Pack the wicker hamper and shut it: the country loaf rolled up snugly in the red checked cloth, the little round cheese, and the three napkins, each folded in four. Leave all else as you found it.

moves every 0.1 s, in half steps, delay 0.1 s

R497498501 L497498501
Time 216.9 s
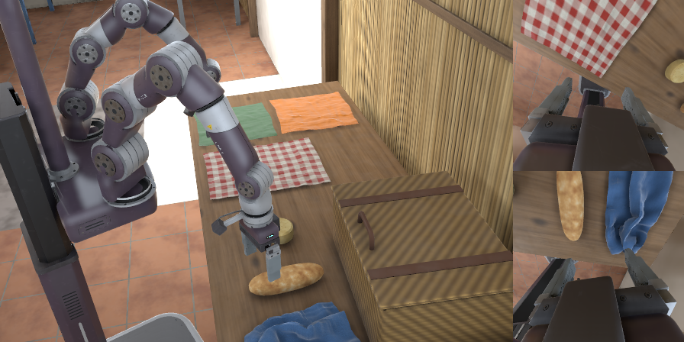C532 R489708480499600500551500414094e454592498 L456701614501600500552500414094e410592608

R499496504500498500500 L501498506501502498500
R502494508498496499500 L505498513503502495500
R503492517498494499500 L512498525506506492500
R505490525497490498496 L520496538509510487500
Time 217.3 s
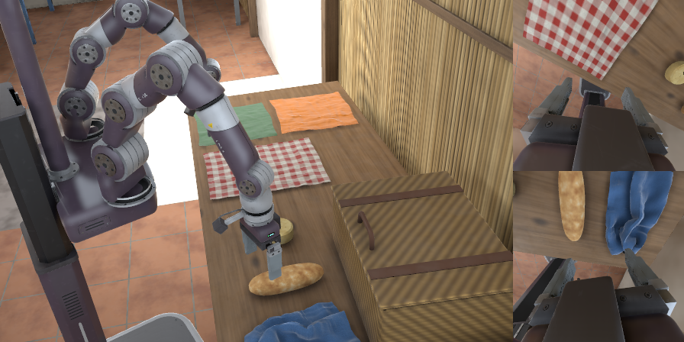C532 R489707481500600499553499415094e454591499 L457701617504600502550500413094e410592609

R508486530498486496500 L529494549511512484500
R511484537498482496500 L535492556514512480497
R512484540495480497500 L537492559515514479500
R510482541495482497496 L537492559515516479500
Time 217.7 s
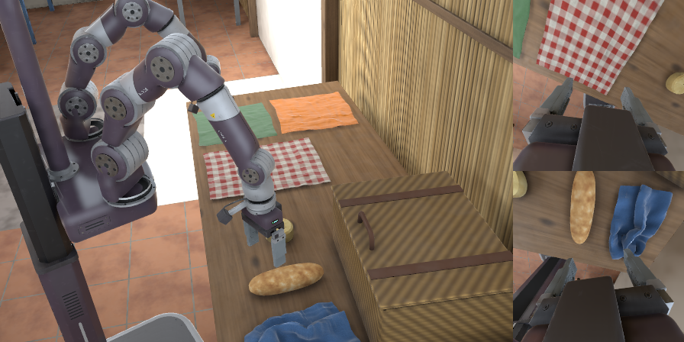C532 R492704489502600496563496423090e453589505 L465700628518598511541502409091e409592612

R509484540496482495500 L533490557515516479500
R509484540498482496500 L531488553514516480500
R507486536498482496500 L529486547513516482500
R507486536498484496497 L528486544513516482497
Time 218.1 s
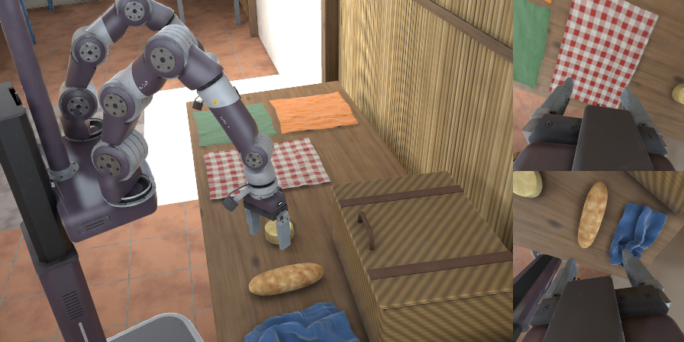C532 R494701496505600494572492431086e452587509 L471698639531594516532506405091e409593616

R505486538498484496500 L528484544513516482500
R504486539498484496500 L526482543514516483496
R504486539498482496500 L525480541514516483500
R504486539498482496496 L524478539513516482500
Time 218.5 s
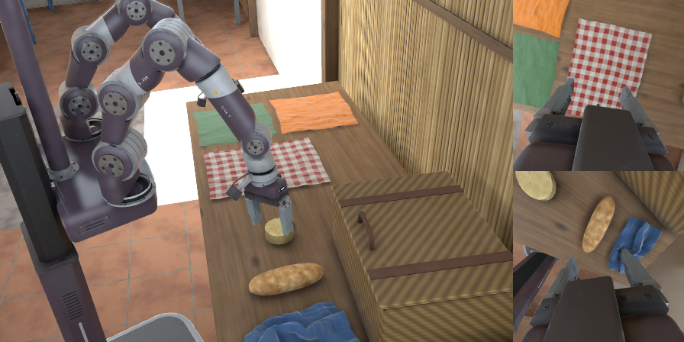C532 R496699504509599493580488441083e450585514 L478695648544587521521512403087e408593619

R503486538498482496500 L521478536513516482500
R500486539499482494500 L520478534513518485500
R497486539499484494500 L517478531512518486497
R497486539498484496496 L517478529511518484500
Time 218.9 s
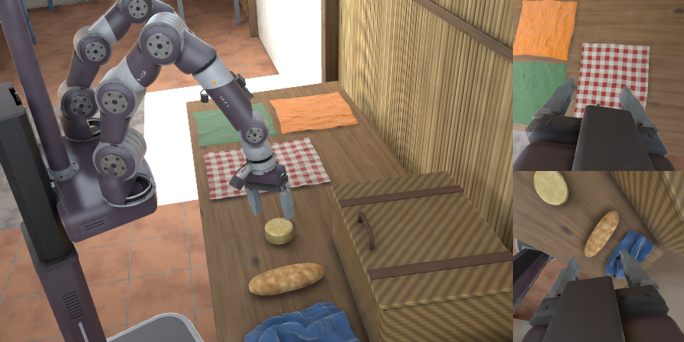C532 R497696514514599493587484453079e446583519 L483690656558578522509521403084e408593624

R497486539498482496500 L516478526511518484500
R496486541499482494500 L516476526513518485500
R496486541499482494500 L514476522512518486500
R494488540501482496497 L511478520510520485500
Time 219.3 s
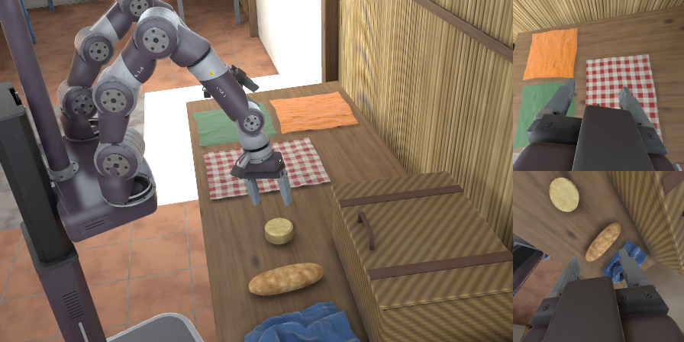C532 R496693523519598493592480466075e443581523 L487686661569569520498529404084e407594628

R494488540501482496500 L507478517510520485497
R493486541499482494500 L504476512510520485500
R492486540499482494500 L500478510509520487500
R490486539501482496496 L497478508509520487500
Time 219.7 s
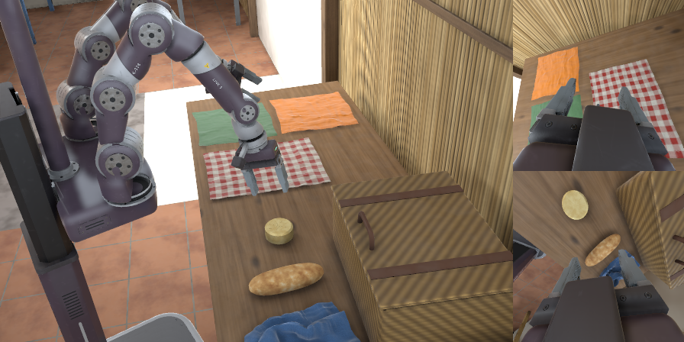C532 R495691530522597495595477477072e440580526 L488682664578561514488536407081e406594631

R489488541499482497500 L497478508509520487500
R487488540501482496500 L497480505509520487500
R486488541501482496500 L495480504509522487500
R484488540501482496496 L494480501508522488496
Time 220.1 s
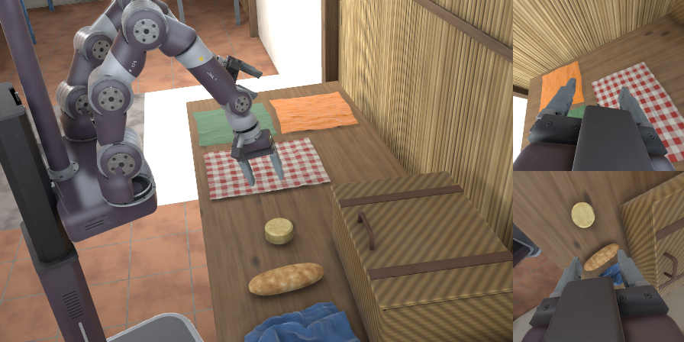C532 R493688540527596498596473492068e435579528 L488677666585552504477545414081e403595636

R484486540501480496500 L494480498508520488500
R484486540502480494500 L492482497509520487500
R482488541502480494500 L489482495508522488500
R480488540501482496496 L485482494508524488500
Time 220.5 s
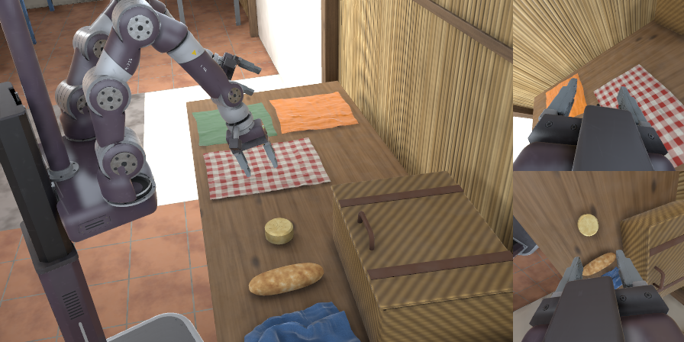C532 R490686548530595502595470504064e431578530 L487674665589546495469552420077e402595638

R477488540501482496500 L480482491506524487500
R477486540501480496500 L475484490505524489497
R475488539502478494500 L471484490505524489500
R474488538502480494495 L469484488504524488500
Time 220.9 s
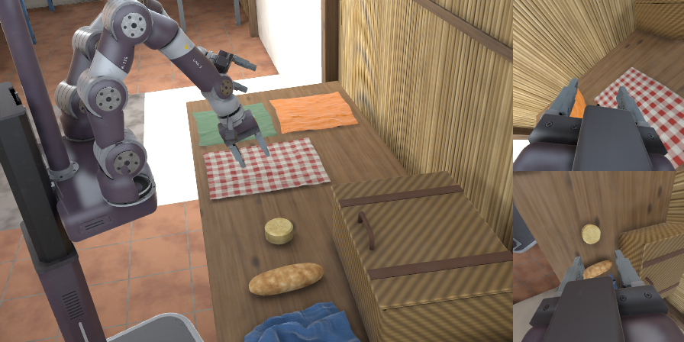C532 R486683557533594506592466518060e427577530 L482671664590539482460559430074e399596642

R472488537502480497500 L467484487502524490500
R469488537502478497500 L463484487502524490500
R467488538503478495500 L458484483502526490500
R464488538503478495496 L452484481501526488496
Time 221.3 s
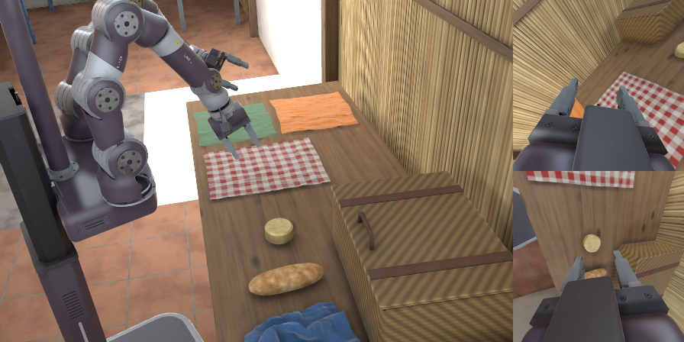C532 R479680566535593514586462533055e421575530 L474667661588532464452565440074e395597646

R464488538503478495500 L449484482500526490500
R466488535503478495500 L451486483500526490500
R472492527502482497500 L461488485500520493500
R479494517501488498500 L474492489499514494500
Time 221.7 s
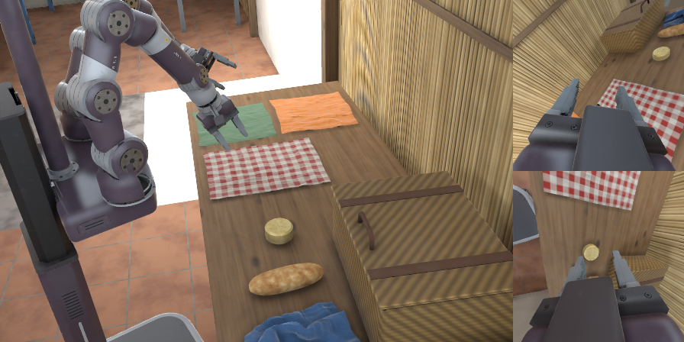C532 R472678574536591521579458545051e417575528 L464665657582526450447568449070e391597650

R487496508501494498500 L484494491499510497500
hold
R498500499
hold
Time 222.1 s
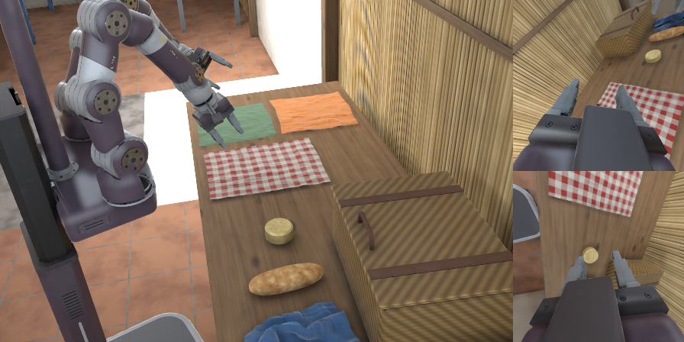C532 R470678575536591522577458547051e416575528 L462664657580525446446569451070e391598651

hold
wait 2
R498496496 L496496495
hold
R498498496
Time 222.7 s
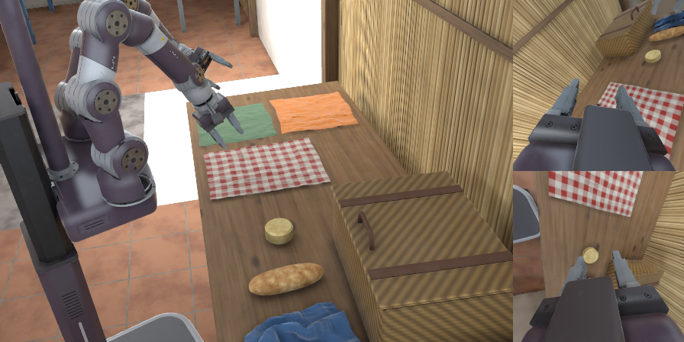C532 R470677575536591522577458547051e416575528 L462664656580525446446569451070e391598650

hold
hold
B501499499
B505495495
B512488487
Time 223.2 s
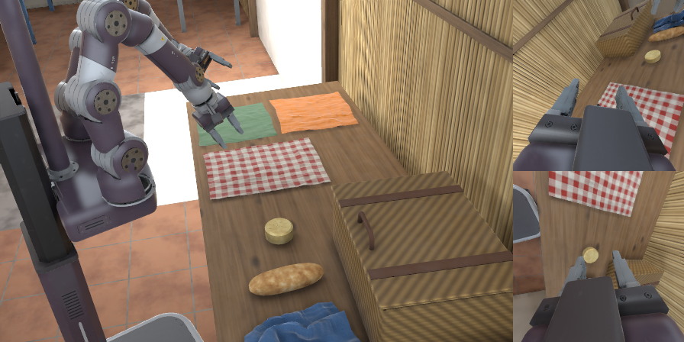C532 R471677575536591522577458547051e417575527 L462664656580525446446569451070e392598650

B519480479
B526471471
B533464463
B538459458
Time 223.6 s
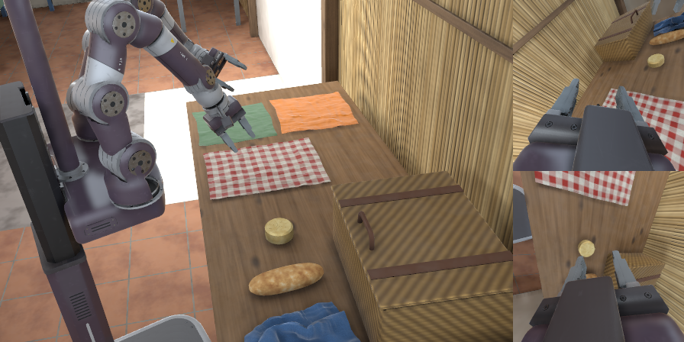C532 R484677564538590519580457542051e430575519 L481664646576525440443569455070e415597643

B541455453
B543451450
R499498497500498500500 B544451450
B544452451
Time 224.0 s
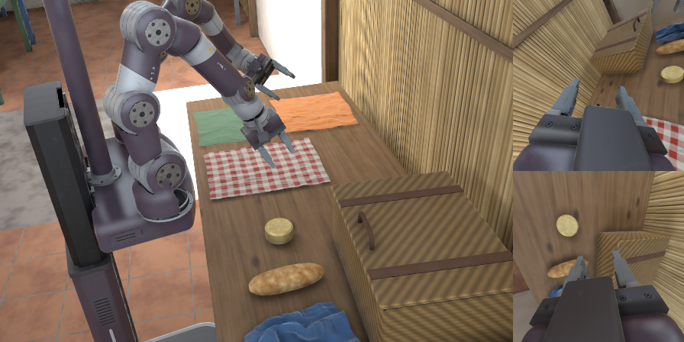C532 R508678543540591514585458531051e445575507 L515664624568525431437569463070e444598632

B543453452
B539456455
B534462460
R494498498 B529469467
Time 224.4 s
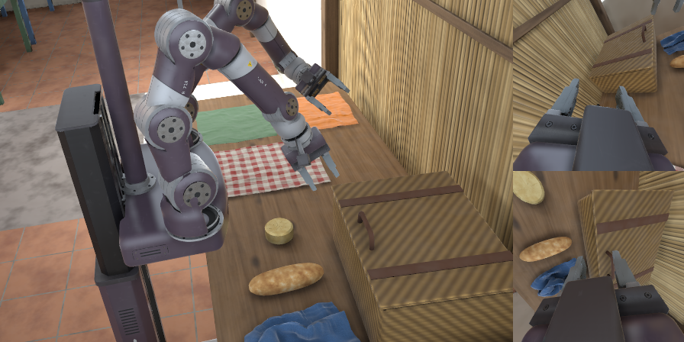C532 R533678511541591508589458518051e466575484 L553664591556525421432568473070e487597608

B523476475
B516483483
B507492492
hold
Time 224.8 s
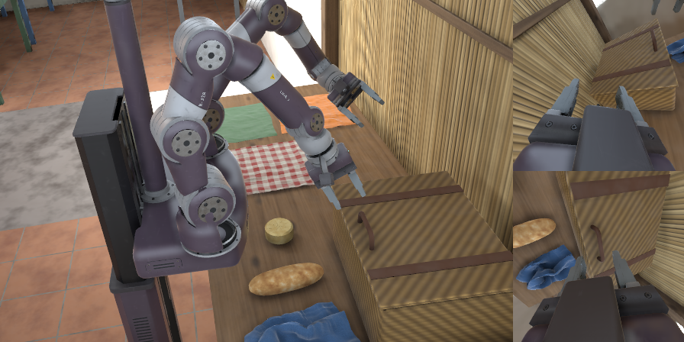C532 R542678496542591506590458512051e472575476 L568664574551525418431568478070e500597598

hold
hold
hold
hold
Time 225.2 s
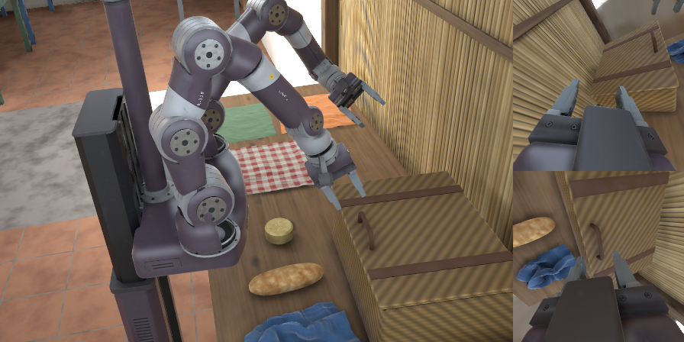C532 R541677497542591505590458512051e473575476 L567664575551525418431569478070e500598599

hold
hold
hold
hold
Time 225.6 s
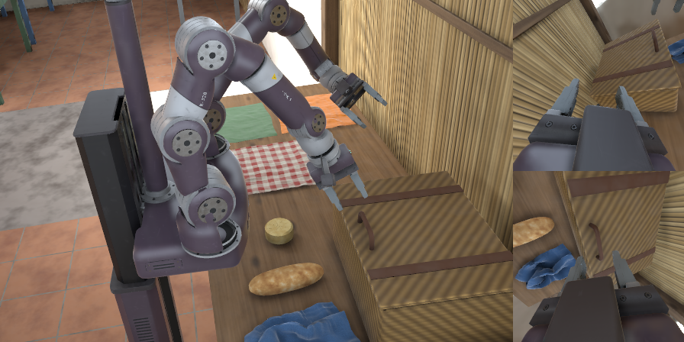C532 R542678497542591505590458512051e473575476 L567664575551525418431569478070e500598598

R504506498500500500497
R509514497501500503494
R512522496499502504500
R517528497499502504497
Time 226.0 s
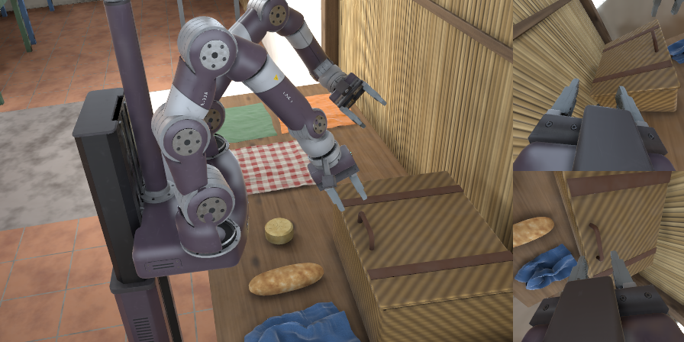C532 R543679497541591505590459512045e475575477 L567664575551525418431569478070e500598598

R519532496499502504500
R519532496499502504500
R516532499501500503500
R513532499
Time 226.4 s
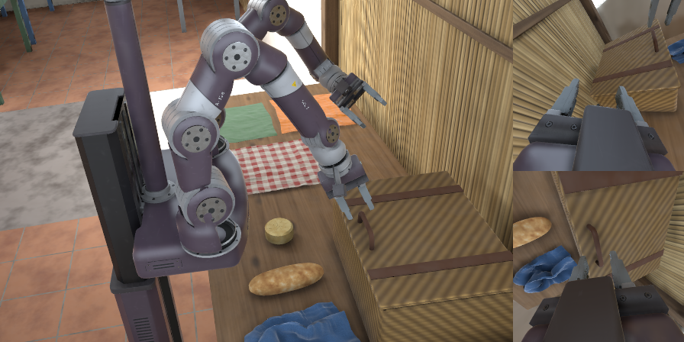C532 R548687497537593504592463511042e487579481 L567664575551525418431569478070e500598598

R513534499
R513534499
R510526500
R506516499
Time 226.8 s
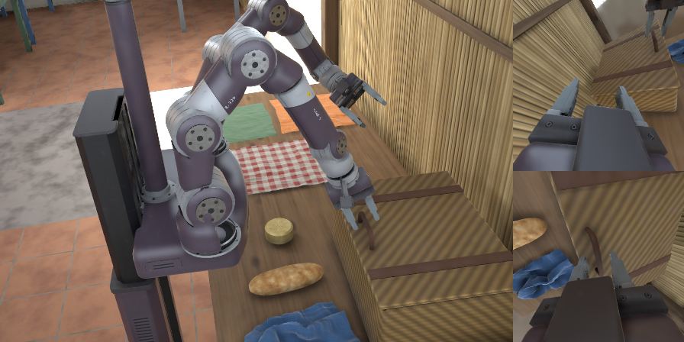C532 R550694497537593504592463511042e491583482 L567664575551525418431569478070e500597598

R501508498
hold
hold
hold
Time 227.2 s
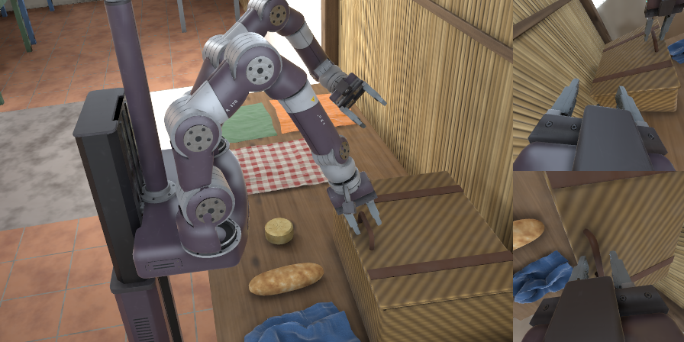C532 R551697497537593505592463511042e493585482 L567664575551525418431569478070e500598598

R498502499
R498504499500500500460
R498502499500500500460
R498500499500500500472
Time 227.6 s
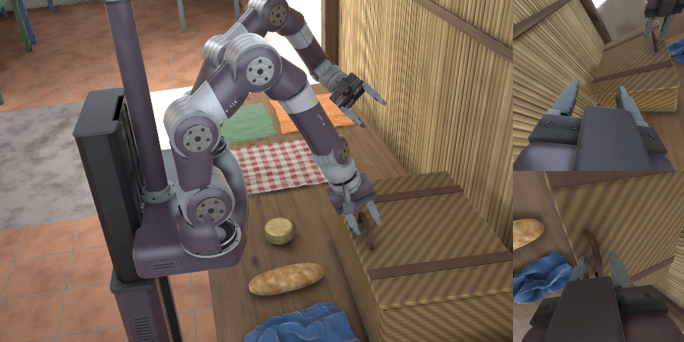C532 R551697497537593505592463511014e493586482 L567664575551525418431569478070e500598598

hold
hold
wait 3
R499492497
R501482498
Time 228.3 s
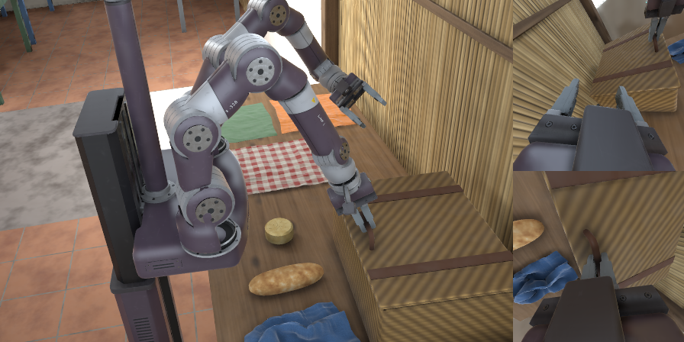C532 R551697497537593505592463511012e493585482 L567664575551525418431569478070e500598598

R506468499499500497500
R510458500
R512454501
R513456499
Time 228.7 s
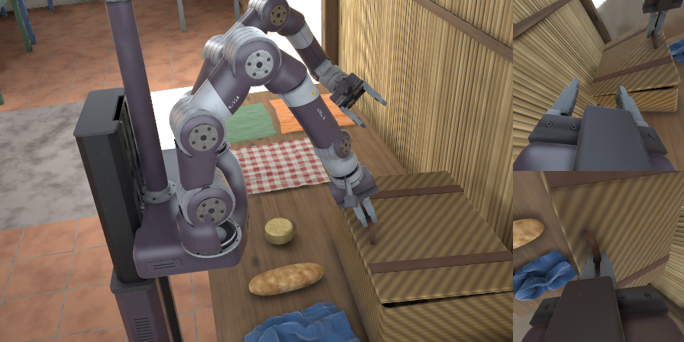C532 R552692497537593504592463511012e492582482 L567664575551525418431569478070e500597598

R516454501
R519454501
R520456502
R523456502
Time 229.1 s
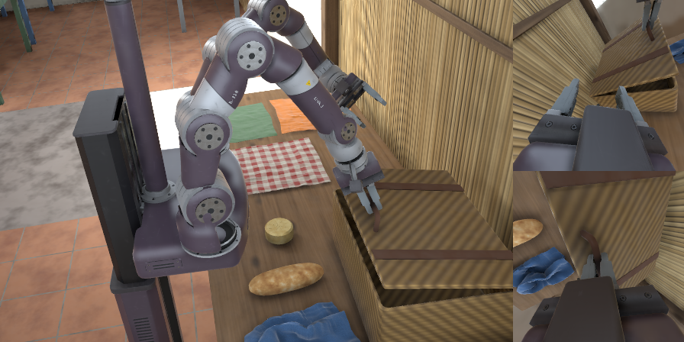C532 R556682497537593504592463511012e489577481 L567664575551525418431569478070e500598598

R525458503
R526458501502498494500
R528460502
R529460503
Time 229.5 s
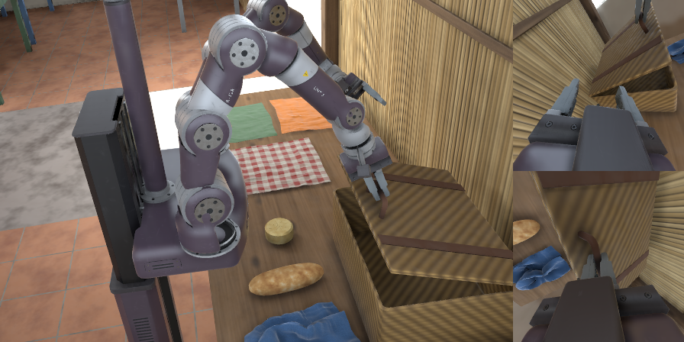C532 R559675498537593504592462511012e487576480 L567664575551525418431569478070e500598598

R529462503
R532462503
R534464504
R535466502
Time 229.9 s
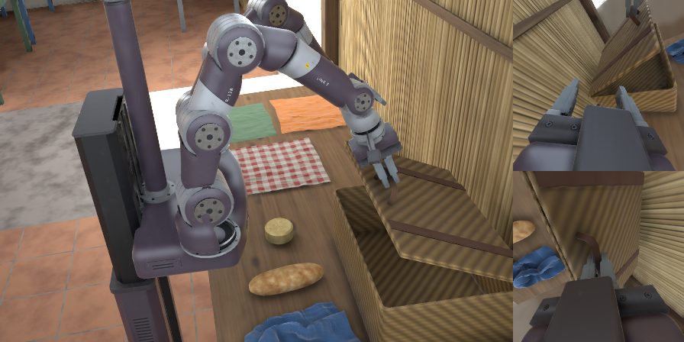C532 R565666499538592504592462511012e487575480 L567664575551525418431569478070e500598598

R537468503
R538468505501500496500
R538472505
R539474503
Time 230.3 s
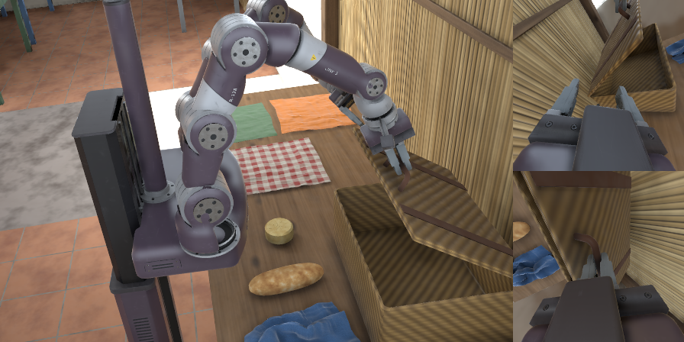C532 R572659499539592504591461510012e489576480 L567664575551525418431569478070e500598598

R541474504
R542476502
R543480505502498497500
R541482504
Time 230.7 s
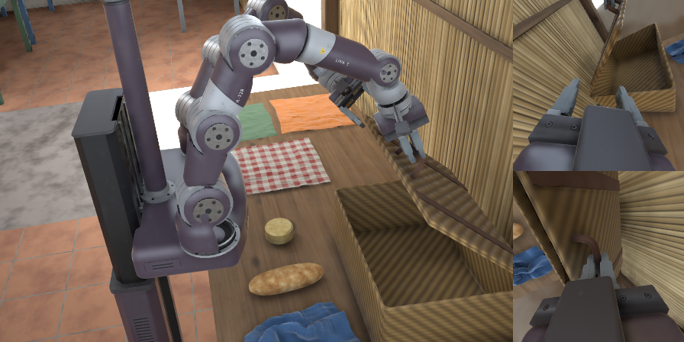C532 R578653500539592504591461510012e492577481 L567664575551525418431569478070e500598598

R537488503
R528494502
R519502501
hold
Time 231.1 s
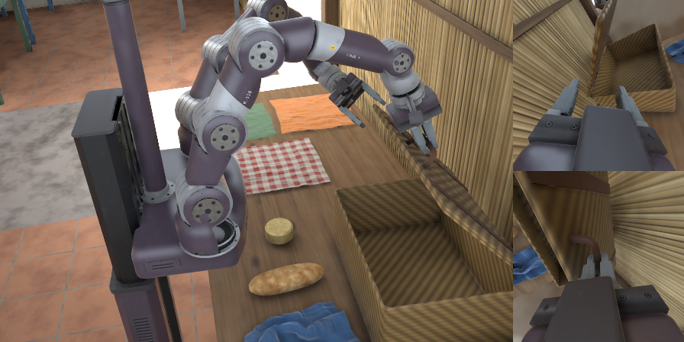C532 R584648501540592505591460510012e497579481 L567664575551525418431569478070e500598598

hold
hold
L506502495
L511504491500500500497
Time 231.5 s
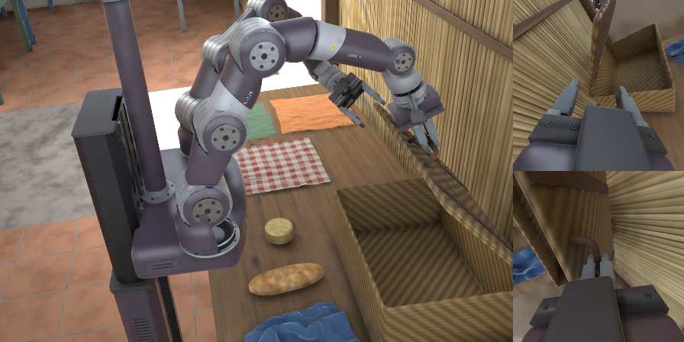C532 R584648501540591505591460510012e497579481 L567664575551525418431569478070e500598598

L520506485
L526508479499500502496
L532512471501500503500
L536514469502500501497
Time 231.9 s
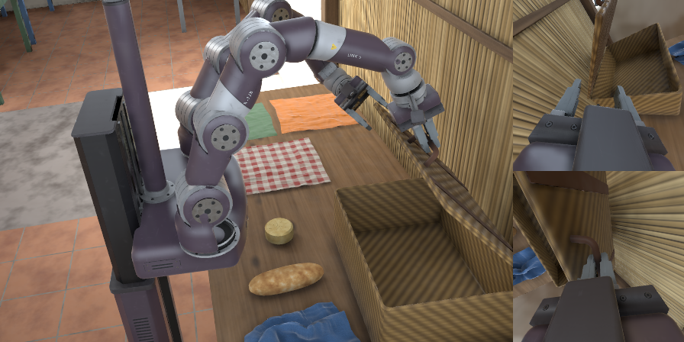C532 R584648501540591505591460510012e497579481 L572666570551525417430568478063e504600596

L538514466
L538514466499500502496
L537516465
L534514465500500500497
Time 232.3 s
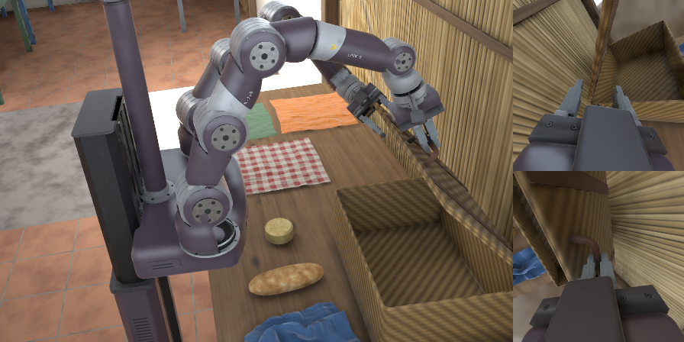C532 R584648501540591505591460510012e497579481 L580669563550525417429567478056e509604593

L529512464
L527512465502500501496
L525512464
L526512459500498500500
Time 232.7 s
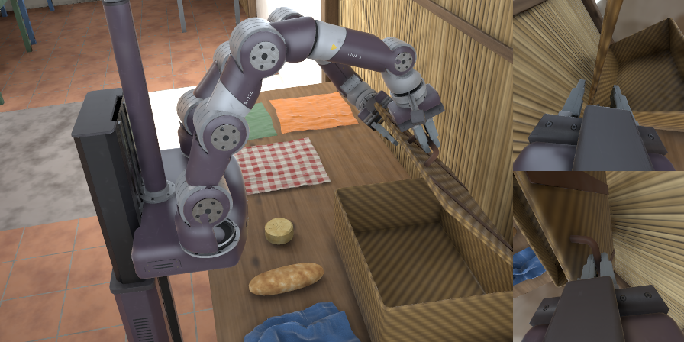C532 R584648501540591505591460510012e497579481 L585671556549526417429567479049e512606590

L526512459
L522512464500500500496
L517508473
L511506481
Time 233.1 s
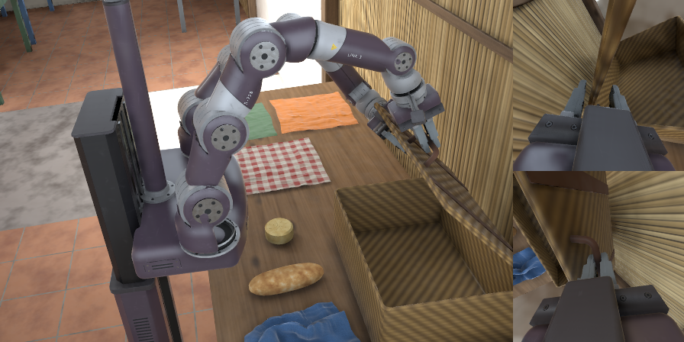C532 R585648501540591505591460510012e497579481 L590674548549526417429567479045e516609584

hold
L502502497
hold
hold
hold
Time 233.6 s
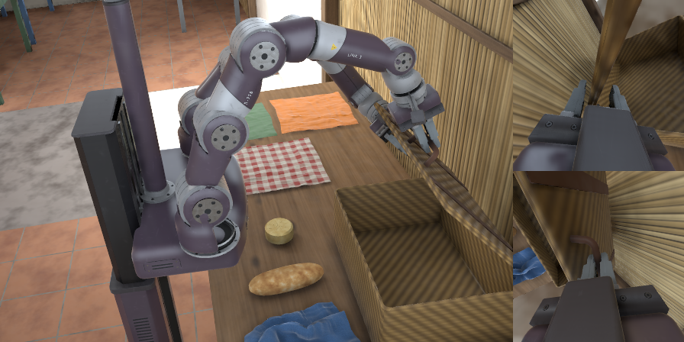C532 R585648501540591505591460510012e497579481 L591674546550526417429567478045e517610583

hold
L504500501
L506502502
hold
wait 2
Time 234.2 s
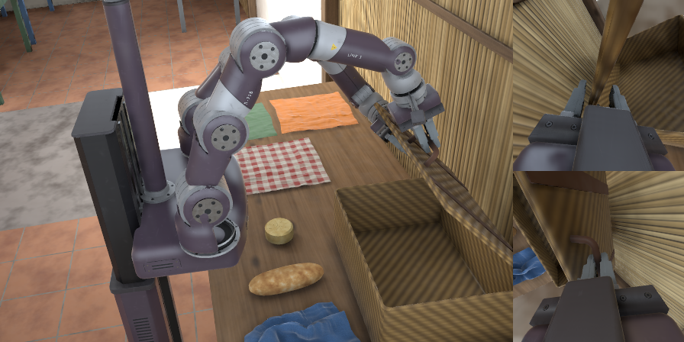C532 R585648501540591505591460510012e497579481 L591675547550526417429567478045e517610584

R506508499 L503500499500500500496
R503506499
R503504499 L503498499
R501502498 L501496498500498500496
R498500499
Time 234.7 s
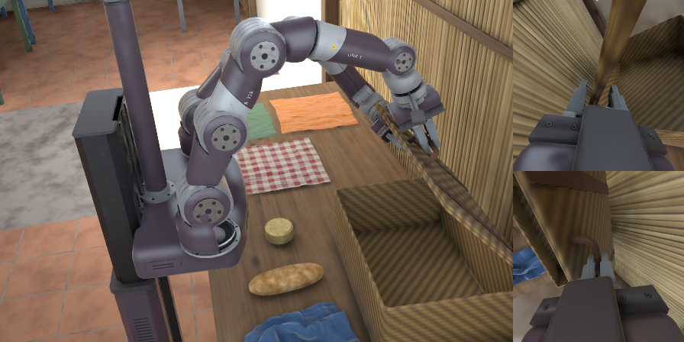C532 R585648501540592505591460510012e496578481 L592675547550526417429567478037e517610584

R498500499498500499506 L498498499500500500496
hold
R498498499498500499512 L498498499500500500497
hold
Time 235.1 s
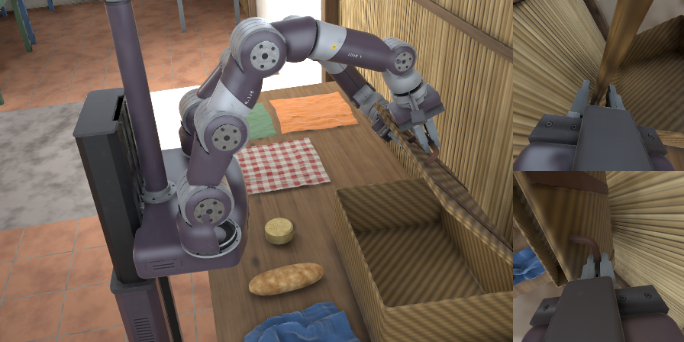C532 R585648501540591505591459510023e496578481 L592674547550526417429567478030e517610583

R498498499500500500509
hold
R498496499
R496488499
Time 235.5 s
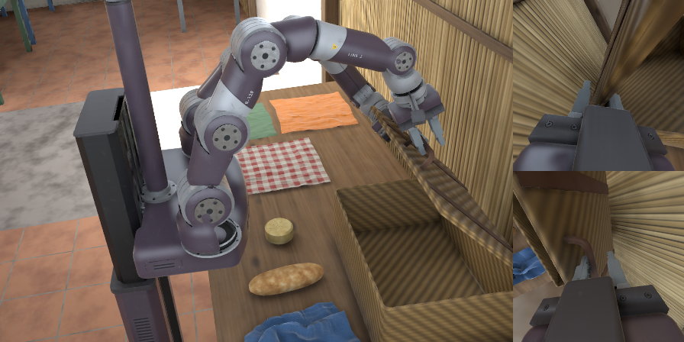C532 R585648501540592505591460510033e496578481 L592674547550526417429567478030e517610583

R491478499
R487462498
R481450499
R477450498
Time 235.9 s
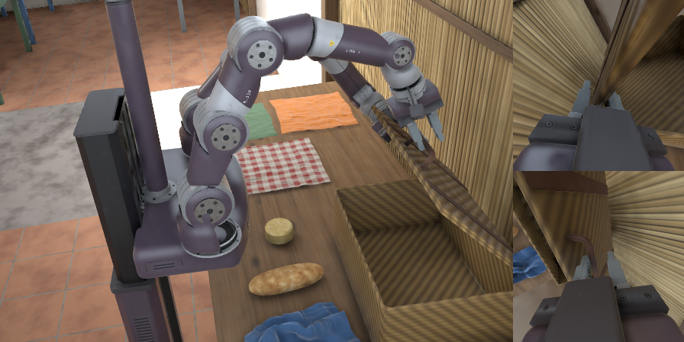C532 R583643501540591505591460510033e492577480 L592674547550526417429567478031e517610583

R473460496
R469476493
R464490492503502499503
R454498490506504499500
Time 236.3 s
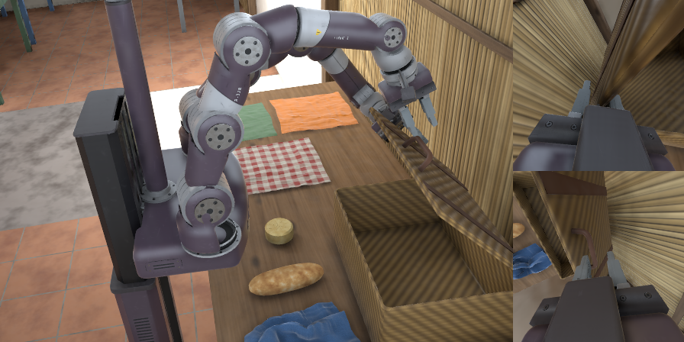C532 R577636500541591505591459510033e486574479 L592675547550526417429567478031e517610583

R445498489507506500504
R441498486508508503500
R444498486508510503503
R447504485507512505500 L500496500499500502500
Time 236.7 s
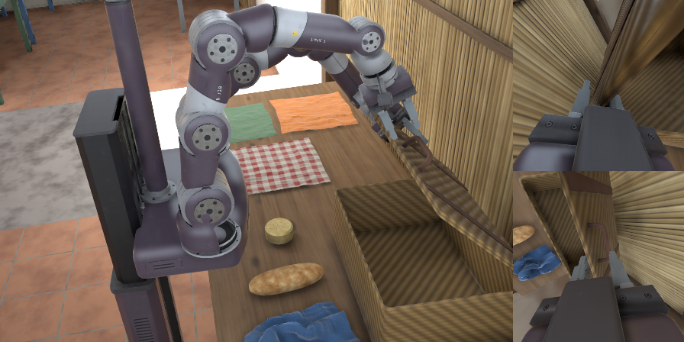C532 R566635497541591508591459503042e474572475 L592675547550526417429567478031e517610583

R450510485505514506504 L504494501498500503500
R453522484507518507500 L510490502495498507500
R455532484507522507503 L515486503492496512503
R460538484507524507500 L518486503491496513500
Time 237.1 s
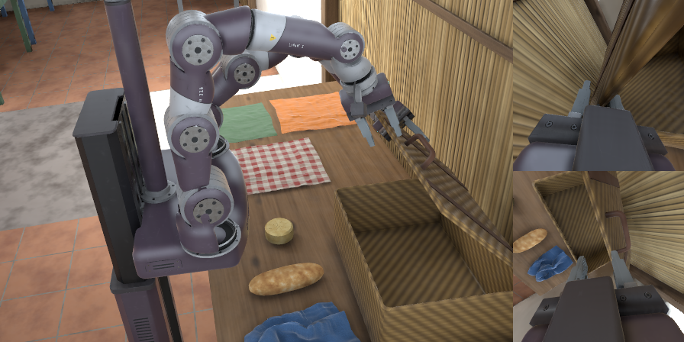C532 R556639494538592508592462490049e467571473 L594673547549526417427564476031e518610584

R464540485509524508504 L518486503491498513500
R469540486509522508500 L519486504491496513500
R473538486507522507504 L519486504493496514500
R476540486507524507500 L518488503494496513500
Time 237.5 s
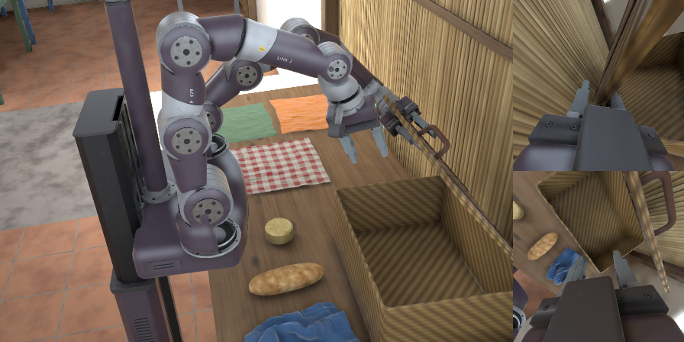C532 R550647491535593507591468474053e465571473 L597671547548525416422555471034e519612584

R477540487507524507503 L518488503492496512500
R479540488507524507500 L519490504491494513500
R484540489505524506504 L520490502494494513503
R486542488505522506500 L520492502494494513500
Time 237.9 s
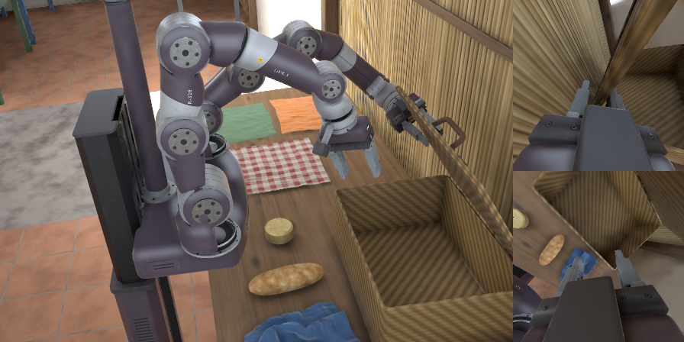C532 R545657488531595506585475454065e466572473 L602668548548525416417544465034e520614584

R488542489505522506503 L519492504494496513500
R491540489505522506500 L520492502494494513500
R491540489505522506504 L522492503493494514500
R492538490505522506500 L519494504494494513500
